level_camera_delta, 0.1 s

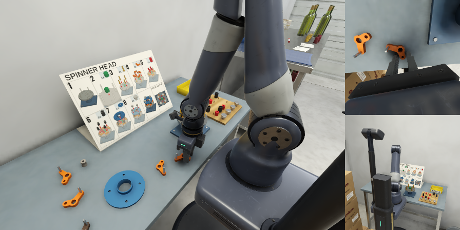R 73 492 416, 0 100 0, 49 0 87, 25. Base. Camera 1314, 2 60 80, 100 -3 0

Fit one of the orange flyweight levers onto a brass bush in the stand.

R500507500500500500500 B500500500
